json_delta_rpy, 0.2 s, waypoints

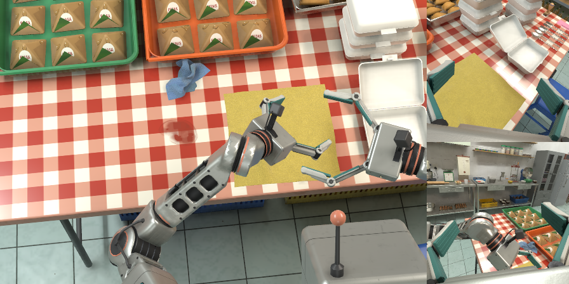R 515 4 1207, 43 90 -7, 87 -39 29, 144. L 659 -34 945, 49 -68 -55, -81 -58 0, 144. Camera -47 256 2469, 40 -4 -91, -11 -99 0

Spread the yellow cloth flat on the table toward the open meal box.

{"done": true}
